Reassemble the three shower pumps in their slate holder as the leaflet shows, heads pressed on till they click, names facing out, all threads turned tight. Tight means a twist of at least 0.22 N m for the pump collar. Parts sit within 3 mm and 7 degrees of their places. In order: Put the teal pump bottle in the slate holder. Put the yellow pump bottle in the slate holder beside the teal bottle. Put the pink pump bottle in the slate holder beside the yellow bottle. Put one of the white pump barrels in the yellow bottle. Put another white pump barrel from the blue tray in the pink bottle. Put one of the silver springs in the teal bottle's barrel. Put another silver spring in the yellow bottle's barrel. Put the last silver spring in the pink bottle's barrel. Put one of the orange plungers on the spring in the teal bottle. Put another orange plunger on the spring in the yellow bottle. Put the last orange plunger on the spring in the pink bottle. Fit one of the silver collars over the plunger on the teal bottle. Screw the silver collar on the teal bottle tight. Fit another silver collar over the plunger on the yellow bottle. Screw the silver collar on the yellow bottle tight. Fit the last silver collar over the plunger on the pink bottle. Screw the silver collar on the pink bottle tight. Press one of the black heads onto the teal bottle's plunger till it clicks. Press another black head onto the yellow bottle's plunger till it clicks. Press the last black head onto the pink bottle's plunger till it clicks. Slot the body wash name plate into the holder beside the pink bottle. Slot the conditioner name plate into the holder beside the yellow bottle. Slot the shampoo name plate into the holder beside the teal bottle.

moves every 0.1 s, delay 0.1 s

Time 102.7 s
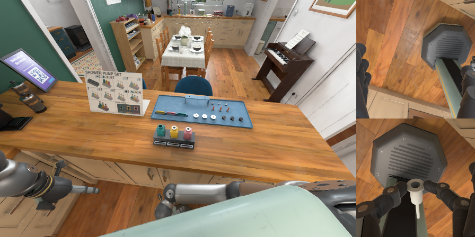C548 R484720265504600502581496558020t500480645i523579645m500518646r477587641e558637276 L395640274500600499598501522126t500576645i523426647m500426647r477426647e352550221

R500499499e490494520
R499499499e485491529
Re483488531
Re481486532
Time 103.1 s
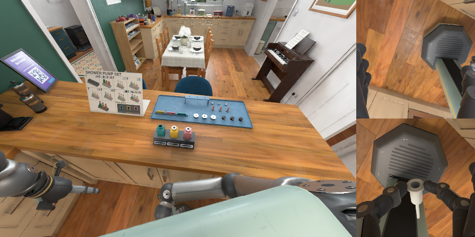C548 R483719265503600503581496558020t500480645i523579645m500518646r477587641e554635283 L395640274500600499598501522126t500576645i523426647m500426647r477426647e351550221

R501500499500499500500e480484531
R500499498e478482531
Re476480529
R500499499499500500500e474478527
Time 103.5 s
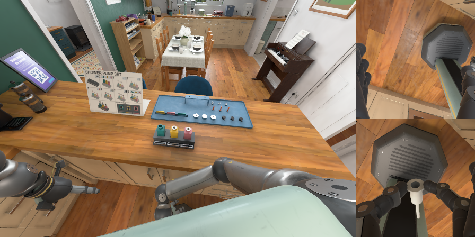C548 R484719265503600503581495559020t500480645i523579645m500518646r477587641e546628297 L395640274500600499598501522126t500576645i523426647m500426647r477426647e352550221

Re472476525
R501499499e471475522
R501499498e469474519
Re470476514
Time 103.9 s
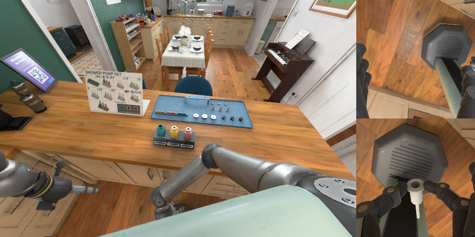C548 R484720265503600503581495559020t500480645i523579645m500518646r477587641e534618307 L395640274500600499598501522126t500576645i523426647m500426647r477426647e352550220

hold
hold
R502500500
hold
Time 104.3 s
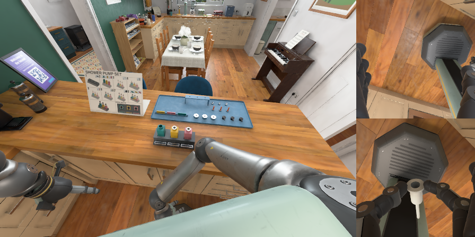C548 R484719265504600503581495559020t500480645i523579645m500518646r477587641e527612311 L395640274500600499598501522126t500576645i523426647m500426647r477426647e352550221

hold
R500494500
R500486502501502501500
R501475505502504501500e499489510
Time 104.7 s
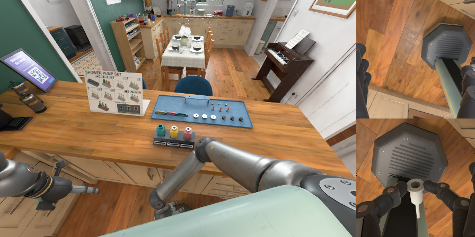C548 R484718265504600503581495558020t500480645i523579645m500518646r477587641e527612311 L395640274500600499598501522126t500576645i523426647m500426647r477426647e352550220

R502464507502505501500
R501453510502506501500
R500446511502507501500e485465521
R500443511503507501500e469444524
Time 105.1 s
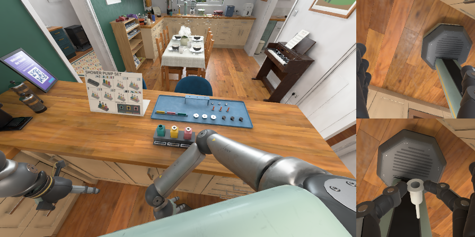C548 R484701269502600505586496551020t500480645i523579645m500518646r477587641e527606316 L395640274500600499598501522126t500576645i523426647m500426647r477426647e352550220

R501441511503507501500e461428521
R501441511503508500500e466426516
R502443511503508500500e474427510
R502442512503508500500e481426505
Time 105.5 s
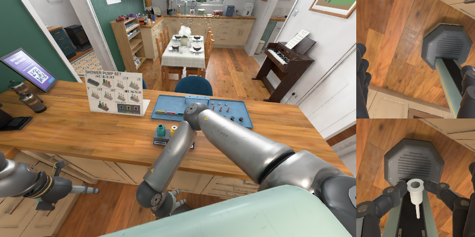C548 R484676274500599510591495540020t500480645i523578645m500518646r477587641e514579325 L395640274500600499598501522126t500576645i523426647m500426647r477426647e352550220

R503442512503507500500e488423501 L502499499e501499501
R502442513503507501500e497425498 Le499502499
R501443515503508501500e507429497
R501446520503508501500e518439497
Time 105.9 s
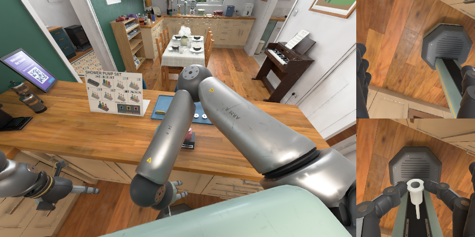C548 R484651281500599515595496529020t500480645i523578645m500518646r477587641e508546326 L395640274500600499598501522126t500576645i523426647m500426647r477426647e352550220

R501449527505506501500e525439496
R501454535507504501500e527445493
R501459540509502502500e528454492
R501464544510502502500e528456488
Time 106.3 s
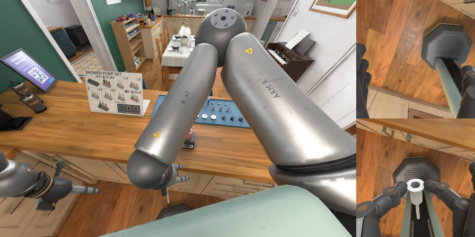C548 R483630294499597524598496521020t500480645i523578645m500518646r477587641e518520324 L395640274500600499598501522126t500576645i523426647m500426647r477426647e352551220

R501468547510502502500e528464489
R500470549511501502500e527474493
R500471550511501502500
R497475552512501502500
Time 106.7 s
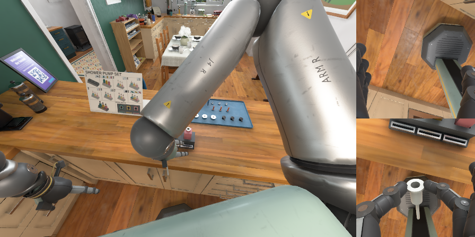C548 R483616315497592538598496518020t500480645i523578645m500518646r477587641e530505320 L395640274500600499598501522126t500576645i523426647m500426647r477426647e352551220

R495480553514502503500
R491487552519502504500e487490488
R488493552522502504500e470491483
R485497552524502504500e463503489
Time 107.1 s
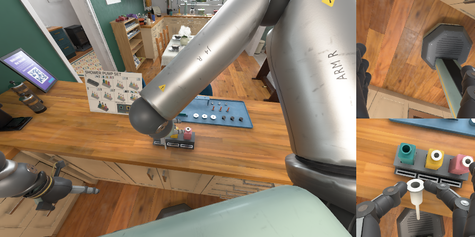C548 R479608338494581559599496515020t500480645i523578645m500518646r477587641e533500317 L395639273499600499598501522126t500576645i523426647m500426647r477426647e351551220

R484499552523502504500e462515496
R486501546521501504500
R489502538517501504500e474524504
R493502526512500503500e483522506
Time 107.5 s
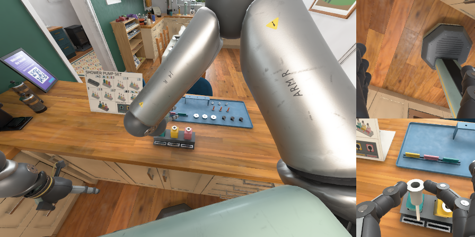C548 R473607360492559581599497512020t500480645i523578645m500518646r477587641e520504315 L395640274500600499598501522126t500576645i523426647m500426647r477426647e352551220

R496501515508500502500e488515503
R499499505
R500499499502500500500
hold
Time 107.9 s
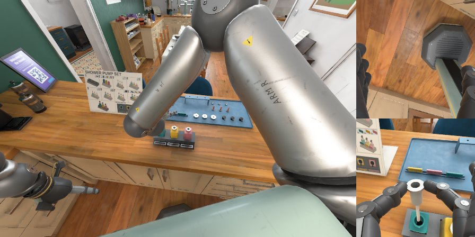C548 R471607366492550586599498511020t500480645i523578645m500518646r477587641e515509316 L395640273500600499598501522126t500576645i523426647m500426647r477426647e352551220

hold
hold
hold
R502500499
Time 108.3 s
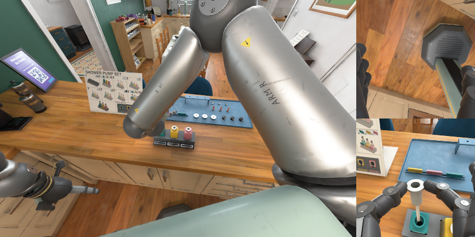C548 R471607366492550586599498511020t500480645i523578645m500518646r477587641e514510316 L395640273500600499598501522126t500576645i523426647m500426647r477426647e352551220

R502500499
hold
hold
R501505500
R501511500
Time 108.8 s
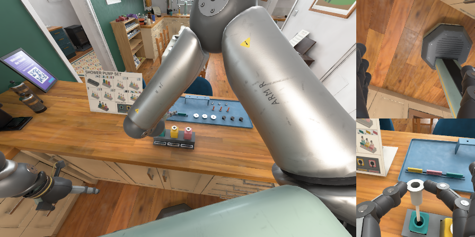C548 R471607367492550586599498511020t500480645i523578645m500518646r477587641e514510316 L395640273500600499598501522126t500576645i523426647m500426647r477426647e352551220

R502515498
R502516496
R502513495497500500500
R502507495494500500500
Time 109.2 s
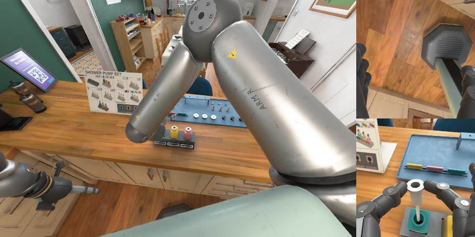C548 R471614366492550586599498511020t500480645i523578645m500518646r477587641e511515317 L395640273500600499598501522126t500576645i523426647m500426647r477426647e352551220

R503503496490500499500
R503501496486500498500
R502499496483500497500
R501499496482500497500
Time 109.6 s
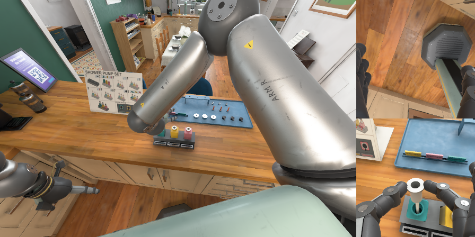C548 R472617364494564576599497511020t500480645i523578645m500518646r477587641e518513320 L395640273500600499598501522126t500576645i523426647m500426647r477426647e352551220

R501500496481499498500
R501501495481499498500
R501500496481500498500
R501501496481500497500
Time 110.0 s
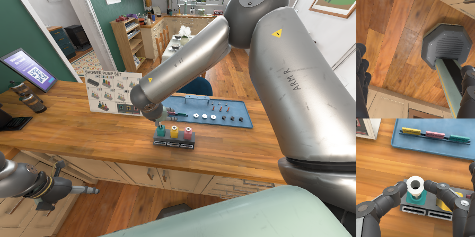C548 R472618362496583556599496512020t500480645i523578645m500518646r477587641e530511324 L395640273500600499598501522126t500576645i523426647m500426647r477426647e352551220

R502501497481500497500
R502501497481500498500
R502501497482500498500
R502502496483500498500
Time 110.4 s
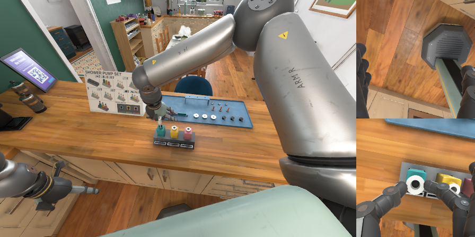C548 R472619360500595530599496513020t500480645i523578645m500518646r477587641e535513326 L395640273500600499598501522126t500576645i523426647m500426647r477426647e352551220

R502502496492504498500
R501501497502508498500e488500497
R500500496508511499500
R500500496512513499500
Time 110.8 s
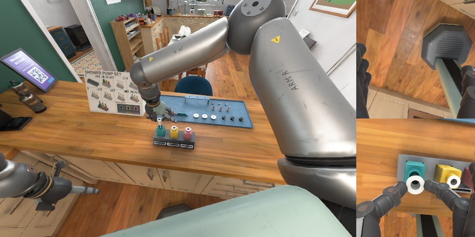C548 R472620359504597523600494505020t500480645i523578645m500518646r477587641e533515327 L395640273500600499598501522126t500576645i523426647m500426647r477426647e352551219

R501500497513513498500
R501500497513513498500
R500501498514513499500
R500501498513513499500
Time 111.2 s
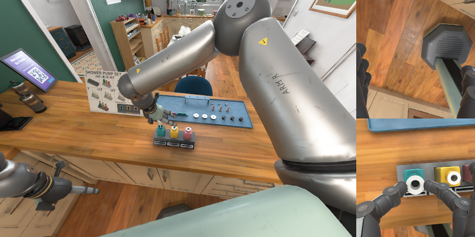C548 R472620359513591539599493484020t500480645i523578645m500518646r477587641e526514324 L395640273500600499598501522126t500576645i523426647m500426647r477426647e352551220

R501500497512512499500
R501500497510510499500
R501500498507506499500
R501500499504504499500
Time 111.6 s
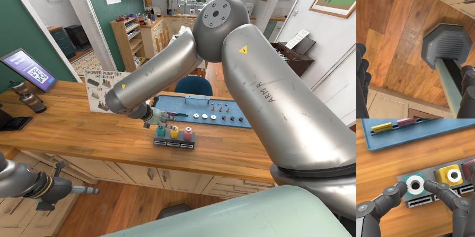C548 R472620358521583551595496468020t500480645i523578645m500518646r477587641e516516321 L395640273500600499598501522126t500576645i523426647m500426647r477426647e352551220

R501500499502502500500
hold
hold
R502499499
hold
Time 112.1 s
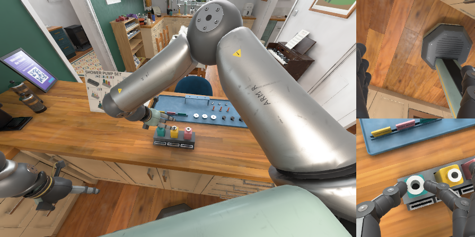C548 R472620358522582553594497465020t500480645i523578645m500518646r477587641e513517320 L395640273500600499598501522126t500576645i523426647m500426647r477426647e352551220

hold
R502498499
hold
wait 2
R501502498502500499500
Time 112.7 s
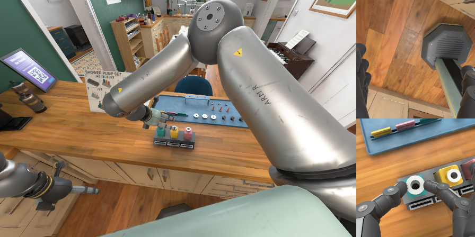C548 R472620358522582553594497466020t500480645i523578645m500518646r477587641e514517320 L395640273500600499598501522126t500576645i523426647m500426647r477426647e352551220

R501505498504500499500
R500507498506500499500
R500506498506500499500
hold
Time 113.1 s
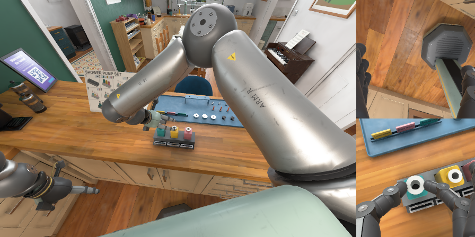C548 R471622358523579557594497465020t500480645i523578645m500518646r477587641e510519319 L395640273500600499598501522126t500576645i523426647m500426647r477426647e352551220

R502500499
hold
hold
R502500501498500500500
